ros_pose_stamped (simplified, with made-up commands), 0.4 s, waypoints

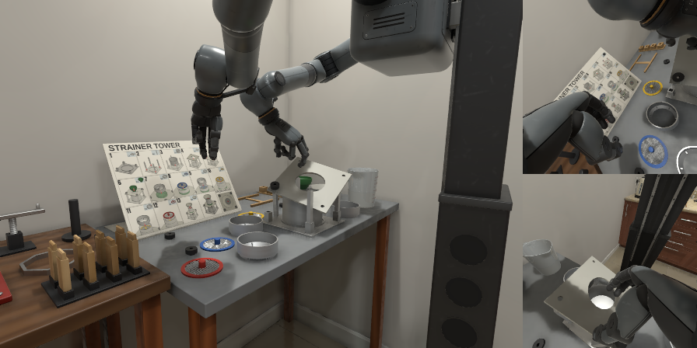R 369 -32 220, 26 -44 -86, -97 -10 -24, 67, tips 17 5 124, 27 88 125, 6 88 125, -13 40 67. L 436 242 247, -2 3 -100, -87 49 3, 35, tips 17 -21 124, 26 -73 125, 6 -73 125, -13 -40 66. Base. Camera -131 775 312, 60 -79 -15, -80 -60 0
right_pose: {position: {x: 0.3687, y: -0.0321, z: 0.2197}, orientation: {x: 0.697, y: -0.666, z: 0.256, w: 0.074}}
right_gripper: {position: 0.0666}
right_thumb: {thumb_x: 0.0170, thumb_y: 0.0052, thumb_z: 0.1236}
right_index: {index_x: 0.0273, index_y: 0.0883, index_z: 0.1251}
right_middle: {middle_x: 0.0056, middle_y: 0.0882, middle_z: 0.1249}
right_ring: {ring_x: -0.0131, ring_y: 0.0401, ring_z: 0.0665}
left_pose: {position: {x: 0.4361, y: 0.2420, z: 0.2472}, orientation: {x: 0.503, y: -0.864, z: -0.019, w: 0.002}}
left_gripper: {position: 0.0351}
left_thumb: {thumb_x: 0.0170, thumb_y: -0.0211, thumb_z: 0.1235}
left_index: {index_x: 0.0259, index_y: -0.0729, index_z: 0.1249}
left_middle: {middle_x: 0.0056, middle_y: -0.0725, middle_z: 0.1246}
left_ring: {ring_x: -0.0131, ring_y: -0.0399, ring_z: 0.0664}
base: {forward: 0.0000, left: 0.0000, turn_left: 0.000}

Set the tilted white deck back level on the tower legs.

right_pose: {position: {x: 0.3848, y: -0.0607, z: 0.1576}, orientation: {x: 0.696, y: -0.666, z: 0.258, w: 0.074}}
right_gripper: {position: 0.0669}
right_thumb: {thumb_x: 0.0171, thumb_y: 0.0054, thumb_z: 0.1236}
right_index: {index_x: 0.0272, index_y: 0.0880, index_z: 0.1251}
right_middle: {middle_x: 0.0056, middle_y: 0.0884, middle_z: 0.1249}
right_ring: {ring_x: -0.0132, ring_y: 0.0404, ring_z: 0.0662}
left_pose: {position: {x: 0.4361, y: 0.2422, z: 0.2472}, orientation: {x: 0.503, y: -0.864, z: -0.019, w: 0.002}}
left_gripper: {position: 0.0355}
left_thumb: {thumb_x: 0.0174, thumb_y: -0.0210, thumb_z: 0.1237}
left_index: {index_x: 0.0264, index_y: -0.0730, index_z: 0.1249}
left_middle: {middle_x: 0.0056, middle_y: -0.0728, middle_z: 0.1249}
left_ring: {ring_x: -0.0131, ring_y: -0.0400, ring_z: 0.0664}
base: {forward: 0.0000, left: 0.0000, turn_left: 0.001}
